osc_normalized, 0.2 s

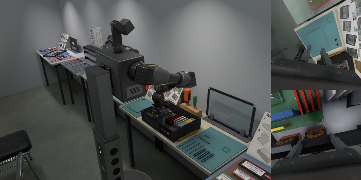R 308 -68 77, 0 0 -100, 2 -100 0, 90. L 372 373 232, 0 0 -100, 80 -61 0, 33. Base. Camera -601 -1277 1054, 46 78 -42, 84 -53 -7

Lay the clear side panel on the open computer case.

[-0.004, 0.003, 0.185, 0.000, 0.000, 0.000, -0.63, 0.000, 0.000, 0.000, 0.000, 0.000, 0.000, 0.39, 0.000, 0.000, 0.000]
